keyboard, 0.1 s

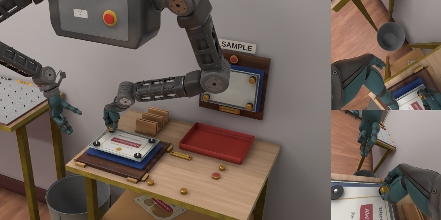R -206 952 1614, 0 100 0, -56 0 83, 15, tips 13 33 123, 23 62 124, 4 63 124, -10 40 62. L -361 931 1619, 78 50 -37, 45 -87 -21, 96, tips 15 12 123, 24 -106 124, 6 -106 125, -10 -41 66. Base. Camera 1025, 1 47 88, 100 -1 0

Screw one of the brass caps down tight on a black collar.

R> e3 x15 index 0 -1 0 ring 0 1 -2
